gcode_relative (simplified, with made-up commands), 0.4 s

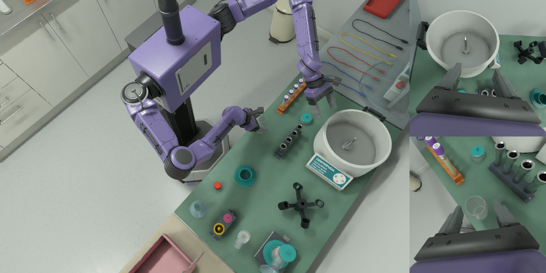R 408 106 80, 36 58 -73, 85 -53 0, 70. L 612 237 226, 68 -15 -72, -22 -98 0, 72. Base. Camera 645 -454 1202, -32 28 -91, 76 65 -7

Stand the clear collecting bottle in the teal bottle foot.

T1 G91 G1 X0.5 Y0.2 Z-1.1
